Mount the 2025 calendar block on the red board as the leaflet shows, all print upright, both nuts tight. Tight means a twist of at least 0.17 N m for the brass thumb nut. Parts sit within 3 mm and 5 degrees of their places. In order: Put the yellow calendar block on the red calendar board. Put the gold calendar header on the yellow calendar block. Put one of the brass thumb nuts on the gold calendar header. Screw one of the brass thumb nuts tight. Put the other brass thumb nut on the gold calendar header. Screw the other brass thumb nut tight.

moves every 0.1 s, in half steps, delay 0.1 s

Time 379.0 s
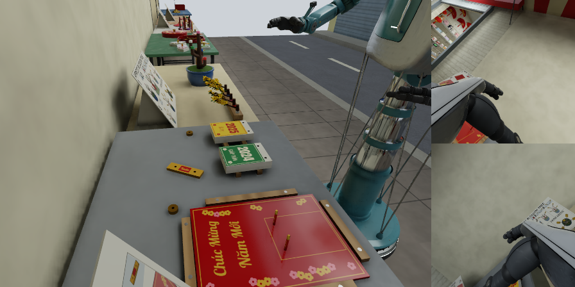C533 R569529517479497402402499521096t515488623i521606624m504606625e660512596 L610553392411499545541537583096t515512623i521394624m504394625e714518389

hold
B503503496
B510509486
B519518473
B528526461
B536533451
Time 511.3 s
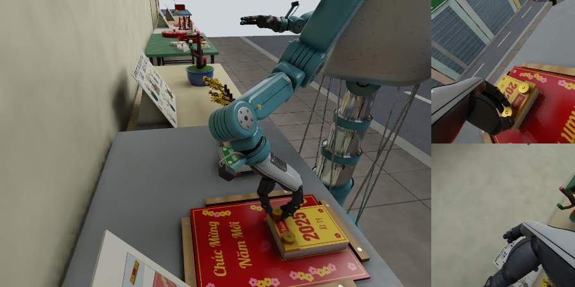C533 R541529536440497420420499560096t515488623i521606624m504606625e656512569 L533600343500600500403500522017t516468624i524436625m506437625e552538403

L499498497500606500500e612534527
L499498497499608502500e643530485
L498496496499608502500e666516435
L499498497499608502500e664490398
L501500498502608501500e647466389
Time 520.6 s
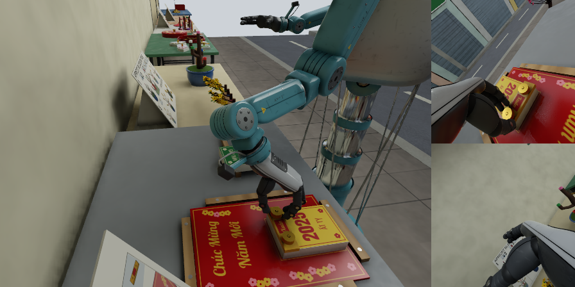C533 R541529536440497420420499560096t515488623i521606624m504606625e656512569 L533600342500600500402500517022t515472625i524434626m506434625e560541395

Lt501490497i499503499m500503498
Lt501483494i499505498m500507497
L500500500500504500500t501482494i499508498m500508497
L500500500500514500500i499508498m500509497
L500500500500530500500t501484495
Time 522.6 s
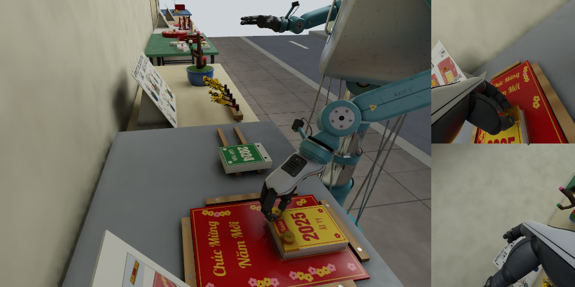C533 R541529536440497420420499560096t515488623i521606624m504606625e656512569 L533600343500600500588500547016t516468624i524438625m506437625e618518357

L499498497500552500500
L499498497500546500500
L499500497501544498500t499483494e448452458
L499500497501536498500e463472476
L498500499500524500500t498485495m500507497e482490491
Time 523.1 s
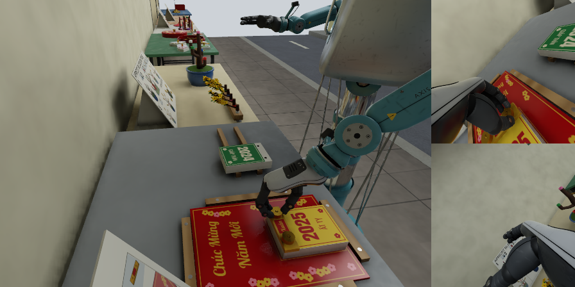C533 R541529536440497420420499560096t515488623i521606624m504606625e656512569 L533600343501600500600499500016t516468624i524438625m506437625e607500340

L499500497500518500500t498484494e491496496
L498500499500516500500t498483494m500508497e492498497
L499500497500516500500e494500498
L499500497500516500500e496502499
L497500498499518502500e504510505
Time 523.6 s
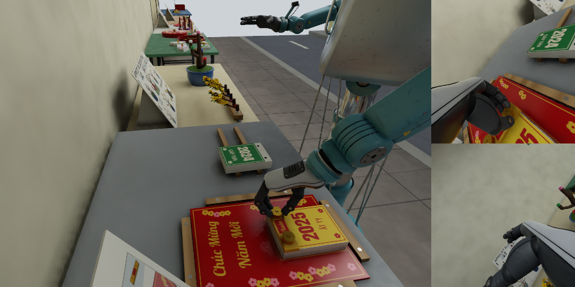C533 R541529536440497420420499560096t515488623i521606624m504606625e656512569 L533600343500600500599500484016t516468624i524438625m506436625e604498338

L497500498499518502500
L498500499500516500500
L498500499500516500500e515530520
L498500499500516500500
L498500499500518500500
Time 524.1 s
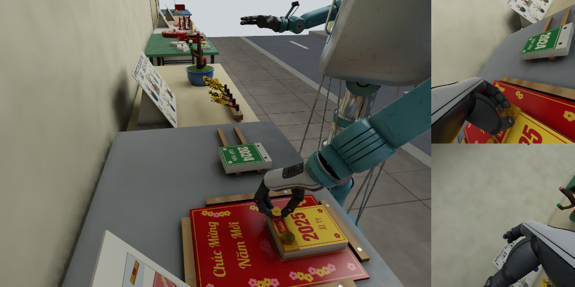C533 R541529536440497420420499560096t515488623i521606624m504606625e656512569 L533600343500600500595500469016t515468624i524438625m506436625e607503342

L498500499501538498500
L498500499500572500500
L498500499500594500500
L498500499500602500500
L498502499500596500500e407502488
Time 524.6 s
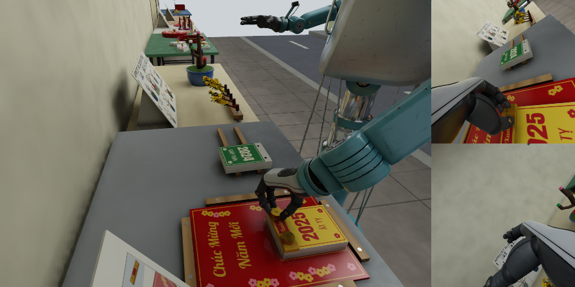C533 R541529536440497420420499560096t515488623i521606624m504606625e656512569 L533600342500600500563500423016t515468624i524438625m506436625e601510344

L497502501498588499500
L497502501499578497500
L500502500499568497500
L500502500499560497500t494483494i499509497m500506498
L500502500498554499500
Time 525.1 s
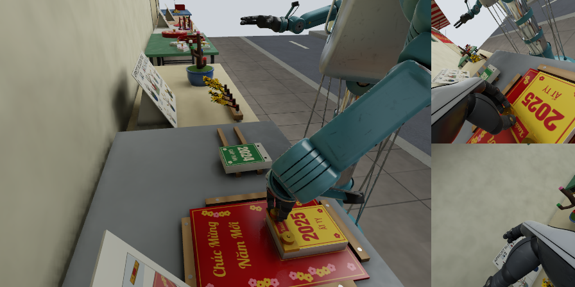C533 R541529536440497420420499560096t515488623i521606624m504606625e656512569 L533600342499600500496500400015t520468624i523437625m506438624e580510342

L500502500498550499500
L500502500498548499500t490484494
L502502501499544497500
L503502499499540497500
L503502499498536499500
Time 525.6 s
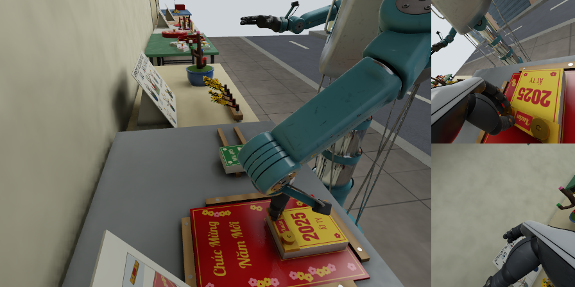C533 R541529536440497420420499560096t515488623i521606624m504606625e656512569 L532600342500600500455500411016t517468624i524436625m505439625e569510344

L503502499500530500500
L503502499500520500500
L504502498498510499500
hold
hold
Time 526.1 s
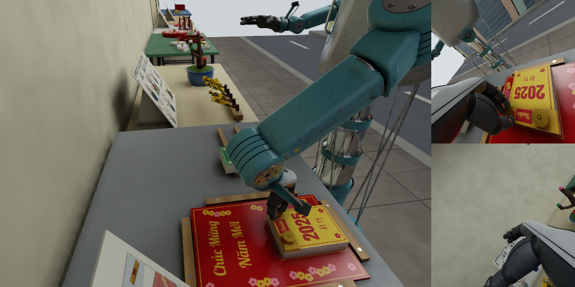C533 R541529536440497420420499560096t515488623i521606624m504606625e656512569 L532600343500600501440500420016t517468624i524436625m505439625e566510345

L500500500500500500500
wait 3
Lt495487496i499509497m501503498
Lt498495499i500503499m500501499
Lt500501500i500499500m500499500
Lt500501500m500499500
Lt499502500i499498500m500498500
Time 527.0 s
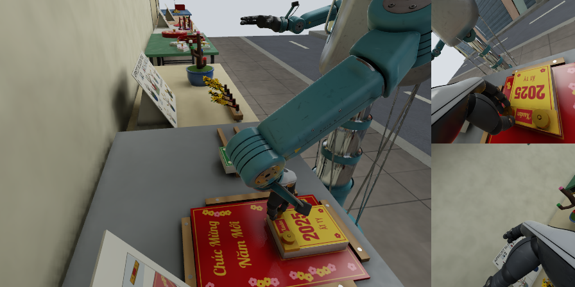C533 R541529536440497420420499560096t515488623i521606624m504606625e656512569 L532600343500600501440500420017t517469624i525435625m505439624e566510345

Lt499502500i500498500m500497500
Lt499505500i500495500m500493500
Lt498512500i500491500m501487500
Lt498514500i500493500
Lt499508500m501494501
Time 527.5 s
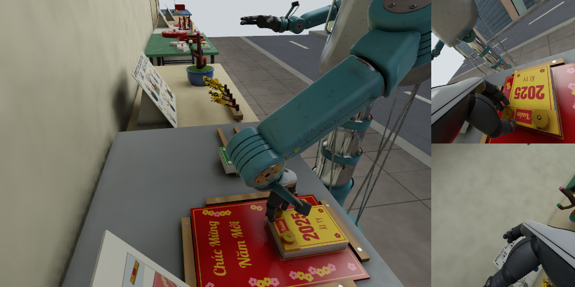C533 R541529536440497420420499560096t515488623i521606624m504606625e656512569 L532600342500600500440500420035t516478624i524427625m506428625e566510345

Lt500502500
hold
L500498500
L501484498t500499500
L501464498498502499500
L503444499
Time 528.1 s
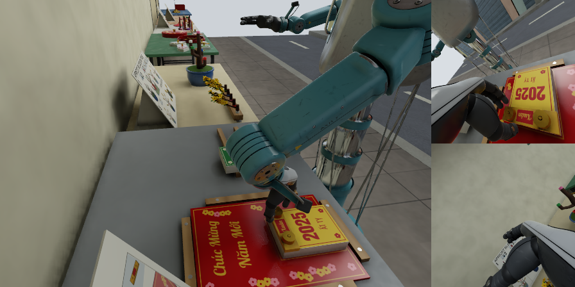C533 R541529536440497420420499560096t515488623i521606624m504606625e656512569 L532598342500600500439500420042t515482624i524425625m506424626e567509344

L503430499
L500428500
L500434500
L500446500e526486491
L500456500e526502498
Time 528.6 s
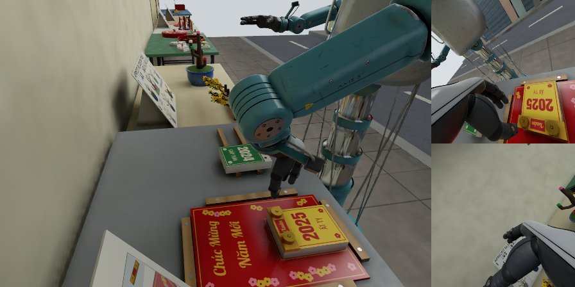C533 R541529536440497420420499560096t515488623i521606624m504606625e656512569 L533580342500600499439500421042t515482624i524425625m506424626e573498337

L500474500e514506500
hold
hold
hold
hold
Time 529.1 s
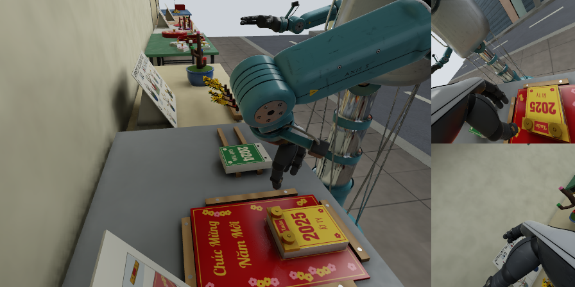C533 R541529536440497420420499560096t515488623i521606624m504606625e656512569 L533575342500600500439500421042t515482624i524425625m506424626e576498336

hold
hold
hold
hold
hold
